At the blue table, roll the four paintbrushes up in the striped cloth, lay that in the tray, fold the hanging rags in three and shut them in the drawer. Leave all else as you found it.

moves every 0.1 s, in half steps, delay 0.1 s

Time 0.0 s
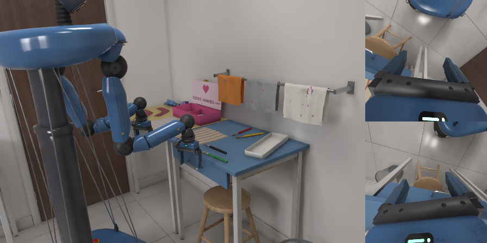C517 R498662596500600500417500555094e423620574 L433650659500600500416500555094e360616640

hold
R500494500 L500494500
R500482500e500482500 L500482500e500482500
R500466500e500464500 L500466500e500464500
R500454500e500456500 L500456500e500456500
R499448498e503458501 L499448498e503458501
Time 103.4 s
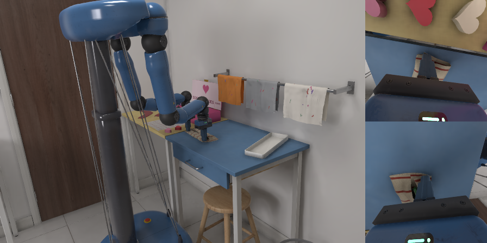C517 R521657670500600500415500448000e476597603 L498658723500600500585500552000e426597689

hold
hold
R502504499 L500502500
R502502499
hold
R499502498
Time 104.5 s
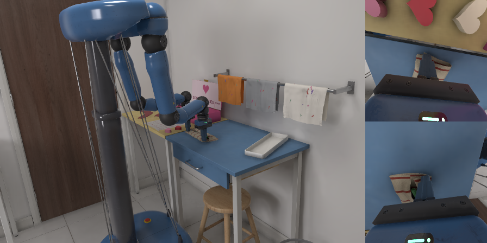C517 R521657669500600500415500448000e476597603 L498658723500600500585500552000e425597689

R493502497 L492500495
R492502495 L490502495
R491500494 L490500495
R489502493 L489500493
R486502492 L485502491
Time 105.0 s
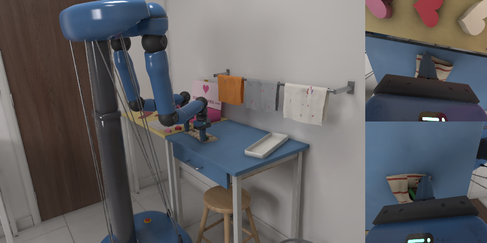C517 R518658668500600500415500448000e474597601 L495658721500600500585500552000e422597688

R486502492 L485502491
R485502491 L484502489
R485504491 L481504488
R485504491 L482502490
R490502495 L489502493
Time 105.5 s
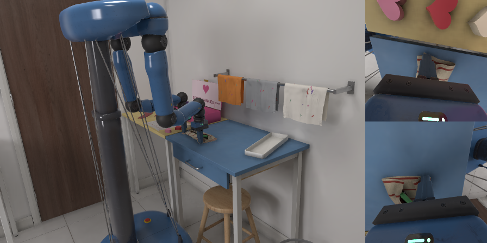C517 R515658666500600500415500448000e472598598 L491658718500600500585500552000e419598686

hold
R500500500
hold
hold
R500488500500500500507 L500490500502500499507
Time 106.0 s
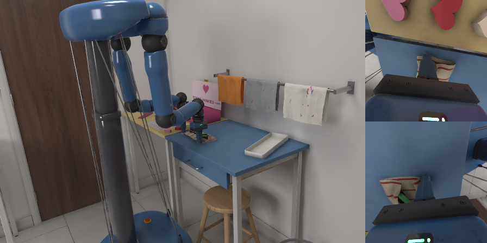C517 R514659665500600500415500448000e472598597 L490659718500600500585500552000e417598685

R501476502500500500510 L500478500502500499510
R502474503 L502472499
R503476505500500500511 L503474498501500502514
R503482505 L503480498
R502486506498500501503 L503482498500502500503
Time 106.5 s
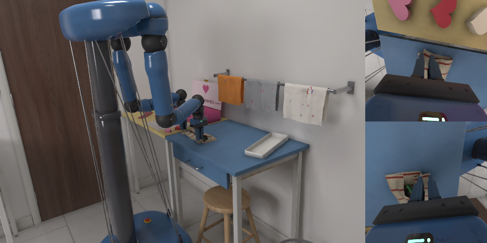C517 R514652666500600500415500448014e472598598 L491652717500600501585500552014e417598685

R503492508 L504486495
R503496508500500500504 L506488491498500501504
R502496511 L509488487
R501496513500500500503 L511490484500500500504
R502496515 L513492480
